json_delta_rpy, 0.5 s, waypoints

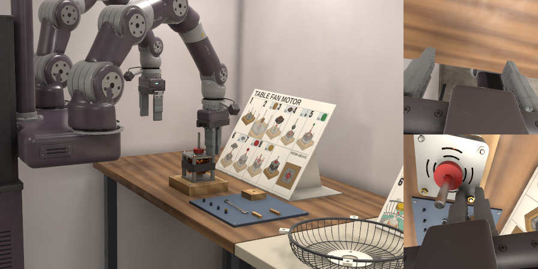R 474 -31 110, 1 -1 -100, 93 37 0, 13. L 422 291 173, 0 0 -100, 0 -100 0, 94. Base. Camera -441 -1586 493, 48 86 -18, 87 -49 2

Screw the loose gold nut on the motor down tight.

{"right": {"position": {"x": 0.5, "y": -0.2, "z": 0.4}, "rotation": {"roll": -0.3, "pitch": 0.2, "yaw": 32.2}, "grip": 0.03}, "left": {"position": {"x": 0.0, "y": -0.3, "z": 0.1}}}
